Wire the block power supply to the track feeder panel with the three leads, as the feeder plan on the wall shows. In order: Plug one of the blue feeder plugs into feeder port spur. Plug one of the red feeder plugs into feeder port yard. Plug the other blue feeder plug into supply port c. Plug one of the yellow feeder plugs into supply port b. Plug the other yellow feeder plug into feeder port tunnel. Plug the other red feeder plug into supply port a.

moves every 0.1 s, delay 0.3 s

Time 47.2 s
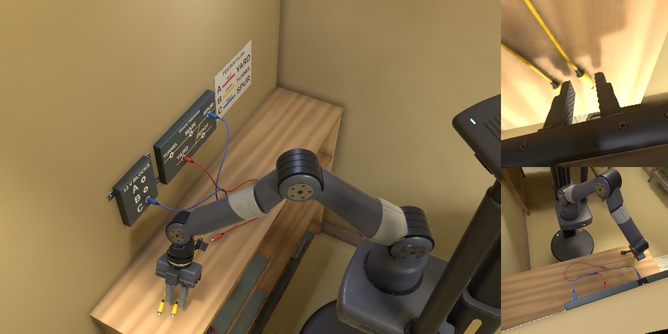C546 R448801417486592463593499464028e526698438

R501502499
hold
hold
R501499500500500501472
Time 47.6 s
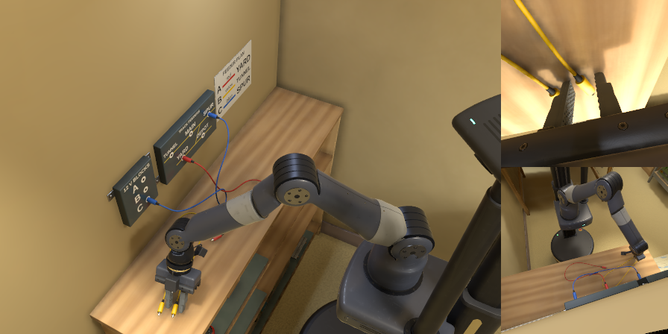C546 R447804415486592463593500464028e524700437

hold
hold
R501499501
hold
hold
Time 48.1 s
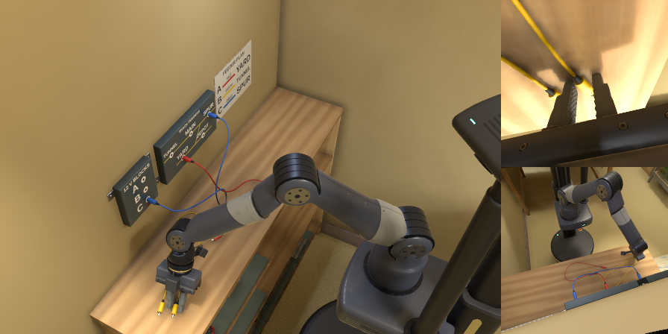C546 R447804415485592463593500464017e524700437

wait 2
R501493502500501500500
R501487504500502500500
R501485506500506500500
R501487507500511500500
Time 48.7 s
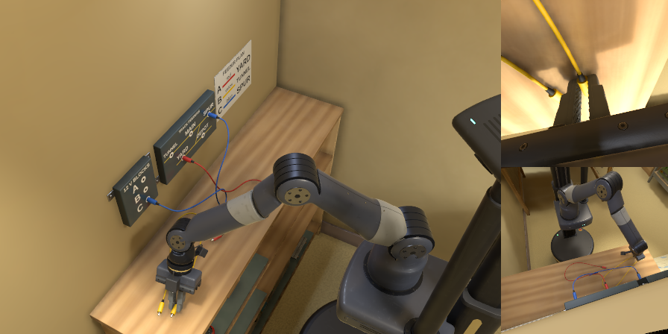C546 R447804415485592463593500464012e524700437

R500486508500515500500
R500484509500517500500
R500484509500518500500
R500486509500518500500
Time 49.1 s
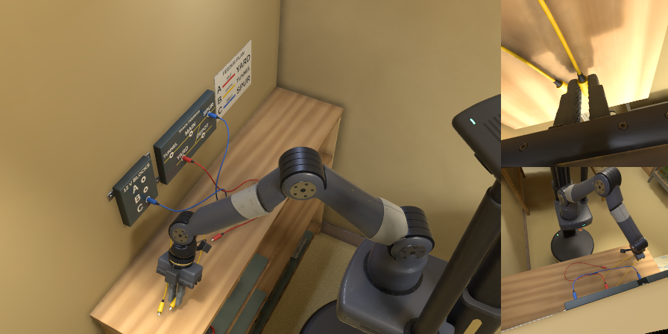C546 R447798418481592465588500452012e527696438

R500487509500518500500
R500488509500518500500
R499488509501518500500
R499488510501518500500
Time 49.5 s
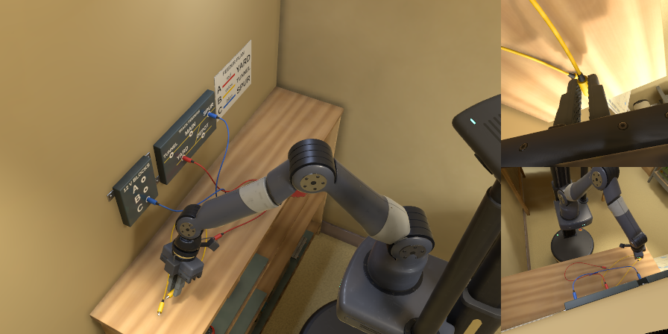C546 R447792422472591471572500430012e532690438

R499487511500518500500
R499486512500518500500
R499485513500518499500
R499482515500519500500
